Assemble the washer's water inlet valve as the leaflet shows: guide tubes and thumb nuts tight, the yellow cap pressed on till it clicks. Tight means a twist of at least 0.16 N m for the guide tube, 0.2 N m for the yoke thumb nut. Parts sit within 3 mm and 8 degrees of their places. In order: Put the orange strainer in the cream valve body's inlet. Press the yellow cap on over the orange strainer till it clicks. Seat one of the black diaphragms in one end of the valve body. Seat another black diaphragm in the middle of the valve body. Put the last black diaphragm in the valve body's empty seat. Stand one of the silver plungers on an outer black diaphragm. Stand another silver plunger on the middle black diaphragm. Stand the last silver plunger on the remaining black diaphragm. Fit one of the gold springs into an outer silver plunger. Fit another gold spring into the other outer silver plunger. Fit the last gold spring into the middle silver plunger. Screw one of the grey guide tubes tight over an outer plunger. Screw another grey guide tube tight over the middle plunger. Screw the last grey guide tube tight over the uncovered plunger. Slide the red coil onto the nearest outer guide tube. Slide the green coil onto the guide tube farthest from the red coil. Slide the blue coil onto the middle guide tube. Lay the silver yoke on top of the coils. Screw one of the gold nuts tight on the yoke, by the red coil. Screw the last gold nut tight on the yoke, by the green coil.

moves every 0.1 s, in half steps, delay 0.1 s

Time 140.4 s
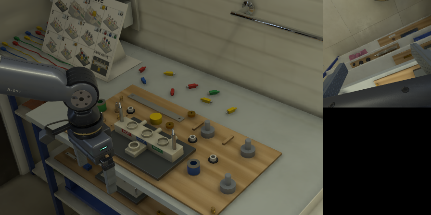C535 R453687459499600499438500579110e382588444

hold
B504500500
B514499500
B528498500
R504502502 B541498501
B551498501
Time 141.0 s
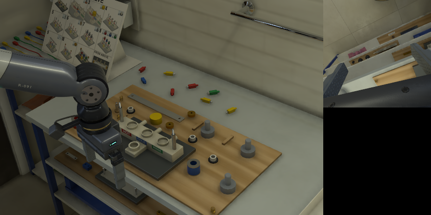C535 R460687464500600500438500579110e387588447

B557497501
B559497501
B558497501
B552497501
B544498501
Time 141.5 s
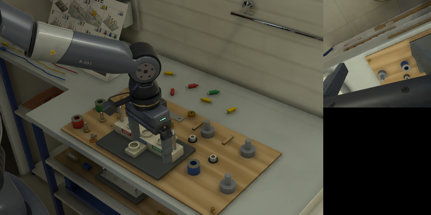C535 R483687481499600499438500578110e411588465

B532498500
B519499500
hold
hold
hold
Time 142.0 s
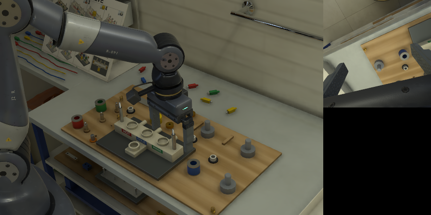C535 R495687490499600499438500578110e423588474

hold
hold
hold
R479514525500500500460
R457530552502498498460
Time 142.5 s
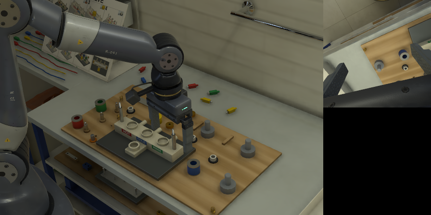C535 R494688490499600499438500578109e423588474

R442540571502498498460
R438544575500500500460
R436546577500498500460
R436546579502498500460
R436544577502498500463
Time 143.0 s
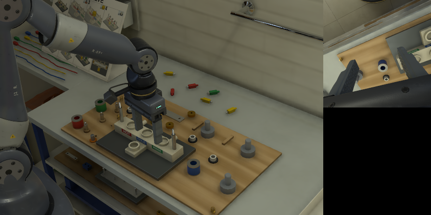C535 R478699510500600499436501577064e421588478

R436546579
R436546579
R436546577502498502500
R436546579
R436546579
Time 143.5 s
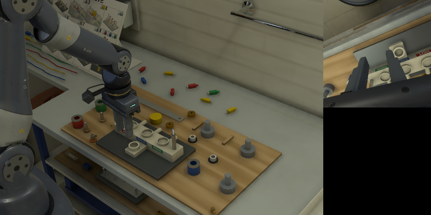C535 R460712531500600499435501576032e422590489

R436546579502498500500
R438544577
R436546579502498502500
R436546579502498502500
R436546577
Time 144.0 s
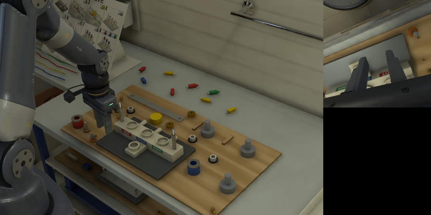C535 R443725553500600499434501575032e422597508

R438546575502498500500
R451548559
R468544540
R485526519
R498508506
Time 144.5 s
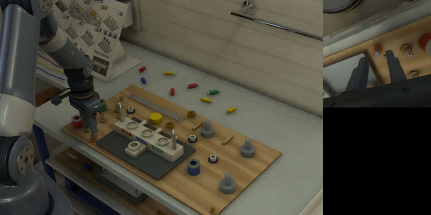C535 R430738569501600499433501575032e418607525

hold
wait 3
R500498496
R500496496
hold
hold
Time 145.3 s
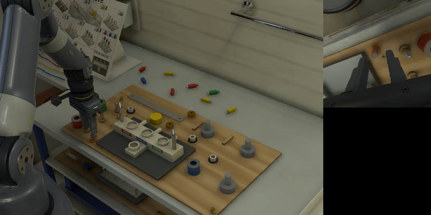C535 R430738569500600500433500575032e418607526

hold
R504518494500500500491
R508536492
R506532494
R502516496
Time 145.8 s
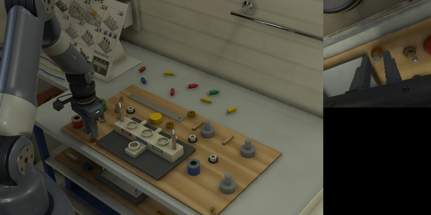C535 R431743568500600500433500574023e419610528

R500506498
hold
hold
R500498498500500500486
hold
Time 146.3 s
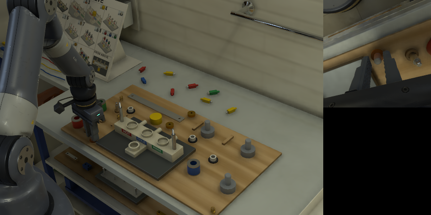C535 R431744568500600500433500575023e419611530

hold
hold
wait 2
R500488498
R502474496
R517462489
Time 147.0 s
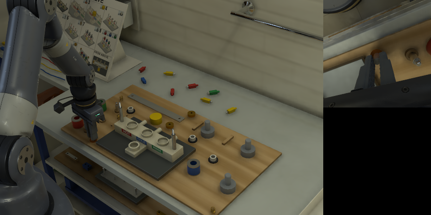C535 R431743568500600500433500575011e419611529

R533456478500498502500
R556460463500494500500
R577468450500494500500
R585472445500494500500
R583474447500494500500
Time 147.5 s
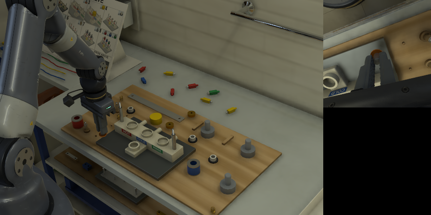C535 R443733561500600500431500573011e424604519

R583478449498494498500
R579484450498494498500
R558498461
R535512476500498498500
R517512489
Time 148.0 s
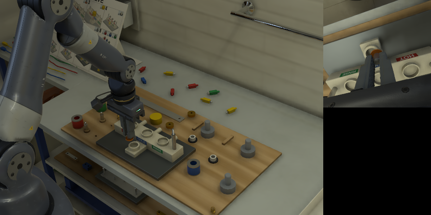C535 R463729548499600500428500569011e434602510

hold
R500498498500500500500
hold
hold
R498502500
R496506502498500502500
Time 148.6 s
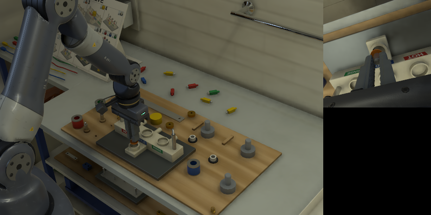C535 R465731546500600500427500568011e435602510

R496508502489500509500
R500510502483500517500
R502510502487500513500
R500510498
R498508498504500494500
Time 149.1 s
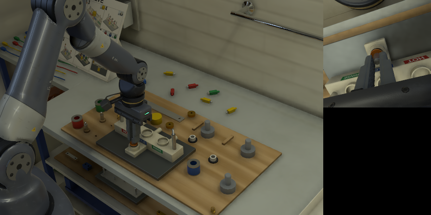C535 R465733547491599491427500569011e439607514

R500508498511500489500
R500512496513500489500
R498514496513500491500
R498510498508500492500
hold
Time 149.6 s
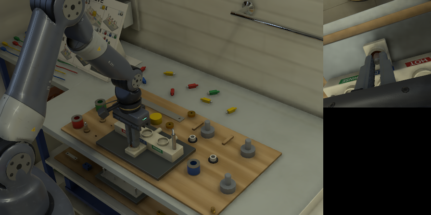C535 R465737547499600499427500569011e438606514

R500500498
hold
R500500498500500500509
hold
hold
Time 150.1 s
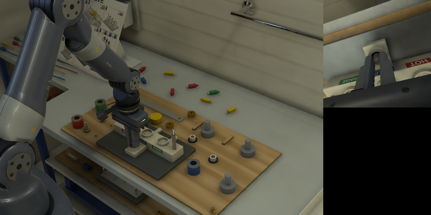C535 R465737547500600500427500569015e438606513

hold
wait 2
R500488498
R502478502
R507474518500506500500
R516476541500514500500
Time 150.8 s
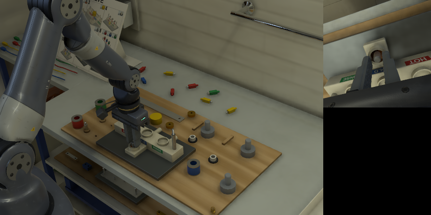C535 R465735547500600500427500569020e437605512

R526482566500520502500
R533488586500526502537
R537494594500528500500
R537498596500528500500
R537510594502528500500
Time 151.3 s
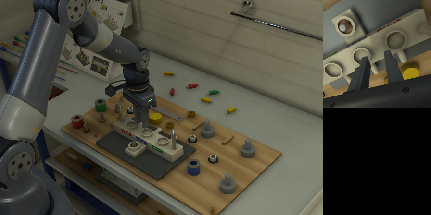C535 R473730567500600499442500582031e439611520

R535522588502528500500
R528530570502522500500
R517534547502514500500
R509522523
R502506504500502498500
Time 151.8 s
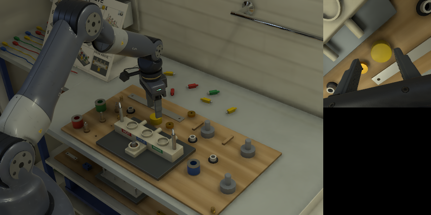C535 R481737588499600500462500592057e444627532

R500496498
hold
R500502498502500500495
R498524498
R498542498
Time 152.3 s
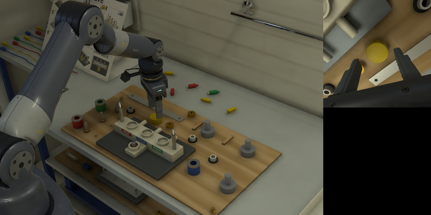C535 R481738589500600500463500593057e444628533

R498536500
R498518498
R500506498
hold
R500498498
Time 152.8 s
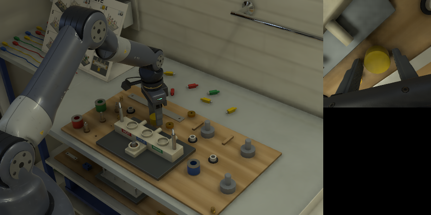C535 R481746589500600500463500593052e445632535

R498498498500500500460
R498498498500500500460
R500498498500500500460
R500498498500500500460
hold
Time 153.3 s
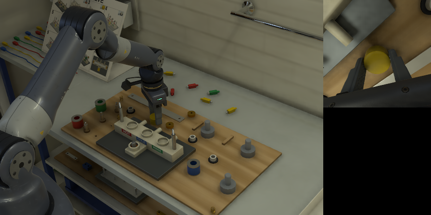C535 R481746589500600500463500593040e445633535

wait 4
R498496498
hold
hold
hold
R500486498
R498472498
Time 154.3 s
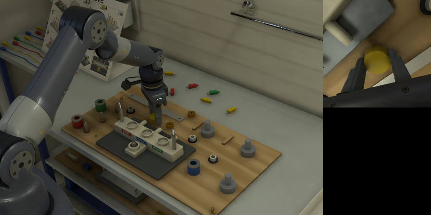C535 R481745589500600500463500593040e445632535

R496454494
R495442486500496500500
R488442461500488500500
R477452439500482500500
R470462422500478500500
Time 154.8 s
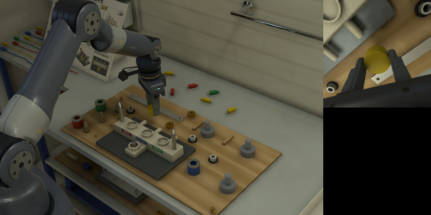C535 R479734585500600500459500591040e442623530

R469472412500476500500
R467482410500474500500
R465488408498472500500
R465492408498474500500
R469498414500476500500
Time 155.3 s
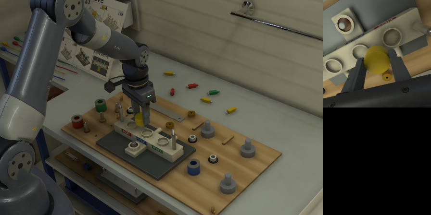C535 R470727562500600500438500579040e436607516

R476508433500480500500
R484514455498486500500
R491510477
hold
R500500498
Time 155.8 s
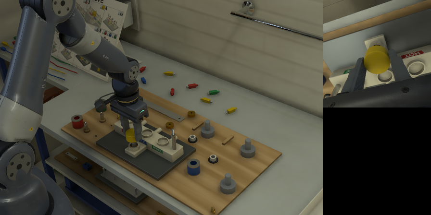C535 R465729547500600500427500568040e434602509

hold
hold
hold
R500500500
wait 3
R500516498
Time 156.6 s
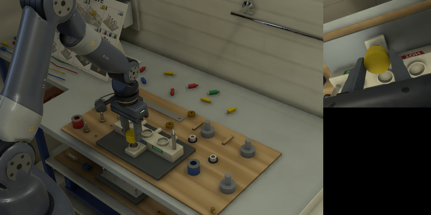C535 R465729547500600500427500568040e434602509

R500532498
R500530498
R500518500
R498514498
R500512498
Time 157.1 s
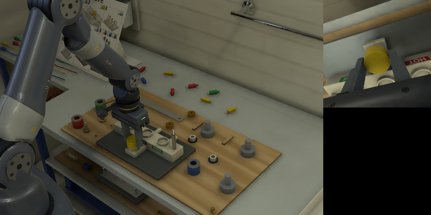C535 R465735547500600500427500568040e437605513

R500514498
R500514498
R500516498
hold
hold
R500504498
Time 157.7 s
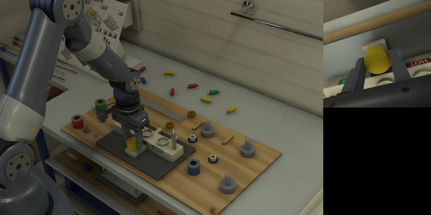C535 R465737547500600500427500568040e438606514

R500496498
R500494498
hold
hold
R500498498
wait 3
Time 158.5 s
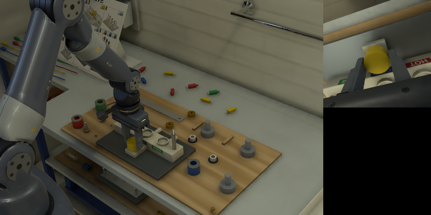C535 R465737547500600500427500568040e438606514

R500498498500500500510
R500498498500500500509
hold
hold
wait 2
R500486498
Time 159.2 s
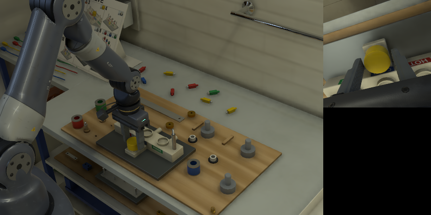C535 R465737547500600500427500568049e438606514

R504468498
R520446495
R540430492
R561426487
R577432484500500500490
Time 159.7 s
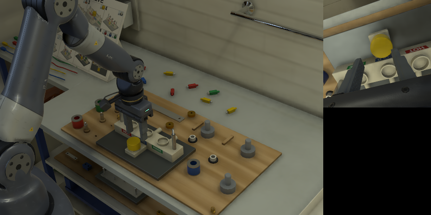C535 R470726547500600500427500568049e435601507

R587448481
R595464479
R599496479
R597528481
R591550483
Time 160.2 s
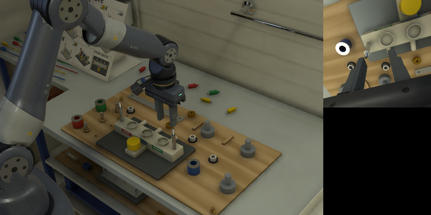C535 R494715542499600500427499568039e443602502

R583562483
R579570482
R575570484
R561568487
R542558492
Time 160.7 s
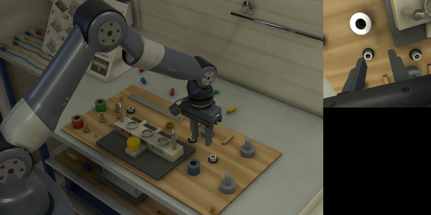C535 R518732538499600500427499568039e462619505

R520534495
hold
hold
hold
hold
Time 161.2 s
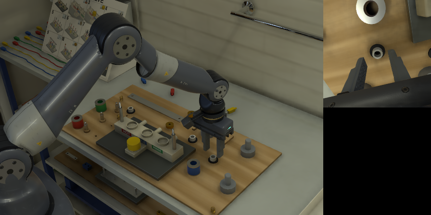C535 R523740537499600500427500568039e468626505

hold
hold
R498498500
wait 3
R498514498500500500491
R498528498
R498528500
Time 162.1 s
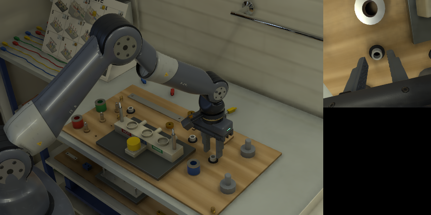C535 R523742537500600500427500568030e468627506

R498516500
R498506498
hold
hold
R500498500500500500484
hold
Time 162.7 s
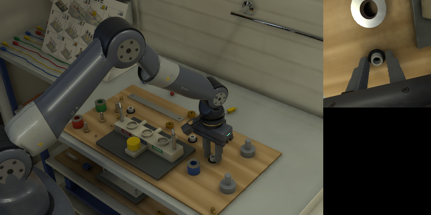C535 R523745537500600500427500568030e470629507

hold
hold
hold
hold
R498488498
R496472500
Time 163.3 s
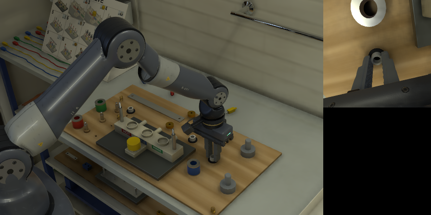C535 R523745537500600500427500568018e470629507

R484446503
R467426508
R451418511
R441418515500500500500
R437420517
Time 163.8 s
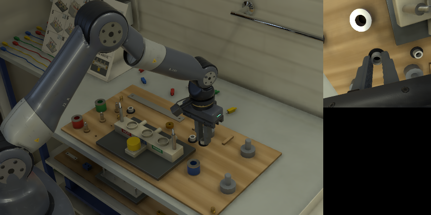C535 R517730539500600500427500568018e461618505

R437426517
R433440516
R427458518
R423486520
R425512520
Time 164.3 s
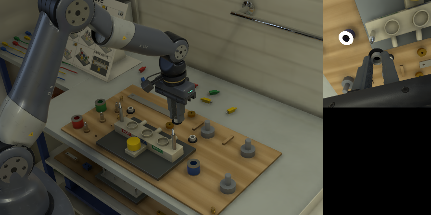C535 R497712544501600500427500568018e445604502

R447538513
R474558505
R492566500
R498562500
R498538498
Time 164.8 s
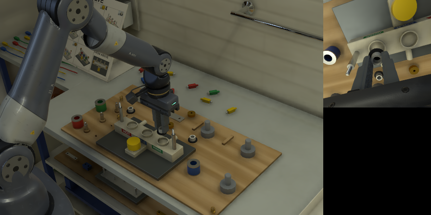C535 R487726547500600500427500568018e443605507

hold
R500498498
hold
hold
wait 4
R500506498489500509500
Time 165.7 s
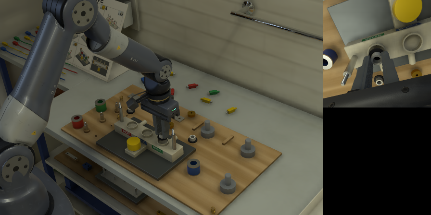C535 R487729547500600500427500568018e445607509

R500514498481500519500
R500516498485500515500
R500510498496500504500
R498506498506500494500
R500506498511500491500
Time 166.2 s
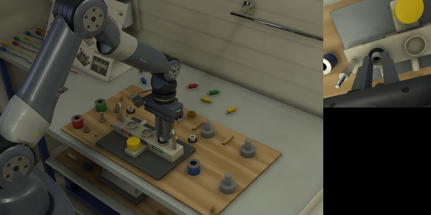C535 R487732547491599490427500568018e450613513

R500508498513500489500
R498508498513500489500
R498504498508500492500
hold
hold
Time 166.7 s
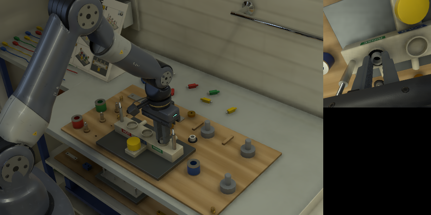C535 R487734547500600500427500568018e448610511

R500500498500500500510
R500500498500500500509
hold
hold
hold
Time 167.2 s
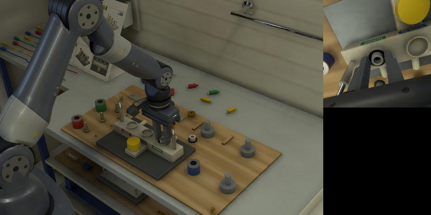C535 R487734547500600500427500568027e448610511

hold
R498492498
R500480498
R500452498
R500426498
R502424500
R508442504500500500512
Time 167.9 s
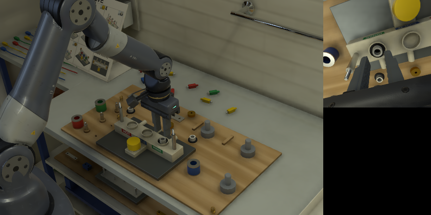C535 R487724547500600500427500568027e444605507

R521478513
R537514524
R552542533
R560558537
R562564539
